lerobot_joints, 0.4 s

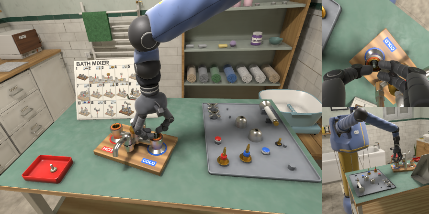R joints 107 19 -119 103 -64 10 85, 736 -18 96, 1 0 -100, 3 100 0, 11, tips 0 -18 158, 15 16 160, -15 16 160. Torso joints 706. Base. Camera 227 148 552, 78 -31 -54, -40 -92 -6
{"j1.pos": 107.1, "j2.pos": 18.6, "j3.pos": -118.9, "j4.pos": 103.4, "j5.pos": -64.0, "j6.pos": 9.9, "j7.pos": 85.0, "grip.pos": 7, "thumb_x.pos": 0.0, "thumb_y.pos": -17.5, "thumb_z.pos": 158.4, "index_x.pos": 15.2, "index_y.pos": 15.9, "index_z.pos": 160.4, "middle_x.pos": -15.2, "middle_y.pos": 16.1, "middle_z.pos": 160.1, "t1.pos": 705.9, "forward.pos": 0.0, "left.pos": 0.0, "turn_left.pos": 0.0}

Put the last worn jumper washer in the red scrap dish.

{"j1.pos": 106.7, "j2.pos": 18.6, "j3.pos": -119.0, "j4.pos": 103.3, "j5.pos": -63.8, "j6.pos": 9.4, "j7.pos": 84.9, "grip.pos": 7, "thumb_x.pos": 0.0, "thumb_y.pos": -17.5, "thumb_z.pos": 158.8, "index_x.pos": 15.2, "index_y.pos": 16.0, "index_z.pos": 160.3, "middle_x.pos": -15.2, "middle_y.pos": 16.5, "middle_z.pos": 160.1, "t1.pos": 706.0, "forward.pos": 0.0, "left.pos": 0.0, "turn_left.pos": 0.0}
